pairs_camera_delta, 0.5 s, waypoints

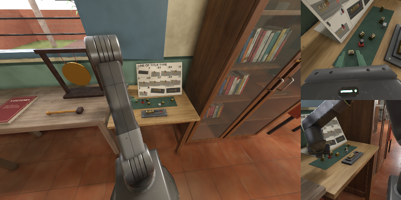R -140 -9 859, 56 19 80, 64 51 -57, 31. Camera 619, 0 -75 -67

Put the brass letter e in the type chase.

position x=+19 y=+6 z=+25 rotation rx=-0.1 ry=+0.4 rz=+0.3
